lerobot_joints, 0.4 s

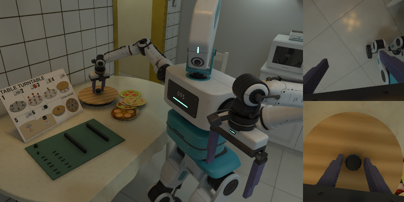R joints 36 107 -65 76 92 -58 -114, 242 -796 85, 0 -34 -94, -100 -2 0, 52. L joints 24 126 2 118 133 -98 24, 270 385 342, 0 0 -100, 0 -100 0, 128. Torso joints 307. Base. Camera 717 690 820, -47 -75 -47, -86 51 5
{"right_j1.pos": 36.0, "right_j2.pos": 107.1, "right_j3.pos": -65.1, "right_j4.pos": 75.7, "right_j5.pos": 92.1, "right_j6.pos": -58.0, "right_j7.pos": -114.4, "right_grip.pos": 40, "left_j1.pos": 24.1, "left_j2.pos": 126.3, "left_j3.pos": 2.1, "left_j4.pos": 117.9, "left_j5.pos": 133.5, "left_j6.pos": -97.5, "left_j7.pos": 23.6, "left_grip.pos": 100, "t1.pos": 307.2, "forward.pos": 0.0, "left.pos": 0.0, "turn_left.pos": 0.0}

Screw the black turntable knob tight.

{"right_j1.pos": 38.8, "right_j2.pos": 99.4, "right_j3.pos": -59.7, "right_j4.pos": 57.7, "right_j5.pos": 100.8, "right_j6.pos": -71.9, "right_j7.pos": -131.0, "right_grip.pos": 40, "left_j1.pos": 24.1, "left_j2.pos": 126.3, "left_j3.pos": 2.1, "left_j4.pos": 117.9, "left_j5.pos": 133.5, "left_j6.pos": -97.5, "left_j7.pos": 23.6, "left_grip.pos": 100, "t1.pos": 307.2, "forward.pos": -0.1, "left.pos": 0.0, "turn_left.pos": 0.0}
